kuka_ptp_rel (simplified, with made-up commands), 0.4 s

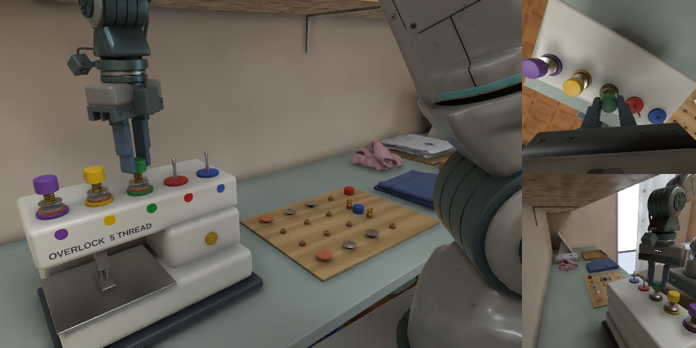R joints -50 23 -32 101 14 59 155, 501 207 255, 0 1 -100, 61 -79 0, 27. Torso joints 537. Base. Camera -44 329 418, 79 -51 -34, -55 -83 -2

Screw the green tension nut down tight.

PTP_REL {A1 -0.10, A2 -0.01, A3 -0.06, A4 -0.01, A5 -0.06, A6 0.10, A7 0.47}
GRIP(41.9)
